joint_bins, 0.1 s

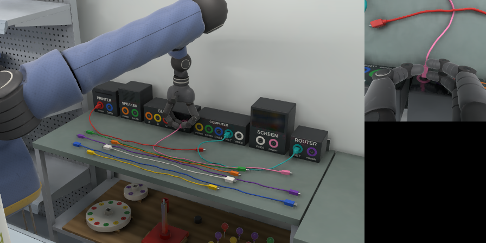R joints 109 21 -124 91 -64 18 52, 827 -106 40, -3 0 -100, -29 96 1, 3, tips 0 -14 159, 15 11 161, -15 13 161. Torso joints 675. Base. Camera -395 -1181 824, 68 60 -42, 65 -76 -2

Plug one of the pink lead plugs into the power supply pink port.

128 128 128 127 128 128 127 0 128 128 128 128 128 128 128 128 128 128 128 128 128
